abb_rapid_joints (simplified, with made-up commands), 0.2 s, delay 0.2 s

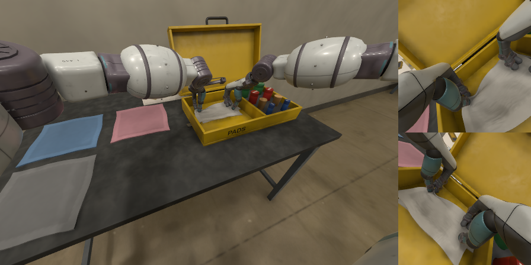R joints -23 112 47 99 87 -38 20, 804 -443 42, 3 1 -100, 97 23 3, 18, tips 22 38 153, 30 76 154, 6 77 154. L joints 134 1 -104 75 65 -64 74, 846 -267 42, 0 -1 -100, -98 18 0, 0, tips 23 -47 154, 31 -66 156, 6 -66 151. Torso joints 279. Base. Head -22 42. Camera 255 -31 434, 69 -28 -67, -37 -93 0
T_ROB_R: MoveAbsJ [-23.2,112.3,47.5,98.7,86.6,-37.7,19.9], v10, fine, tool0;
T_ROB_R: g_MoveTo 18.1;
T_ROB_R: Set_thumb [21.9,38.3,152.9];
T_ROB_R: Set_index [30.0,76.2,154.1];
T_ROB_R: Set_middle [5.8,77.5,154.4];
T_ROB_L: MoveAbsJ [133.9,0.6,-103.7,75.5,64.9,-64.3,74.2], v10, fine, tool0;
T_ROB_L: g_MoveTo 0.0;
T_ROB_L: Set_thumb [22.6,-46.5,153.7];
T_ROB_L: Set_index [31.3,-65.8,155.9];
T_ROB_L: Set_middle [6.4,-65.8,151.2];
Set_torso [278.9];
Set_base [0.0,0.0,0.0];
Set_head [-22.0,42.1];

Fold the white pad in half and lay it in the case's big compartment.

T_ROB_R: MoveAbsJ [-22.6,111.0,47.2,100.2,85.6,-37.3,20.0], v30, fine, tool0;
T_ROB_R: g_MoveTo 18.7;
T_ROB_R: Set_thumb [21.4,37.1,152.9];
T_ROB_R: Set_index [30.0,76.8,154.0];
T_ROB_R: Set_middle [5.8,77.6,154.4];
T_ROB_L: MoveAbsJ [133.9,0.6,-103.8,75.5,64.9,-64.2,74.2], v10, fine, tool0;
T_ROB_L: Set_thumb [25.9,-82.9,137.4];
T_ROB_L: Set_index [28.0,-37.7,142.6];
T_ROB_L: Set_middle [6.8,-62.7,149.7];
Set_base [0.1,-0.1,0.0];
Set_head [-21.9,42.1];
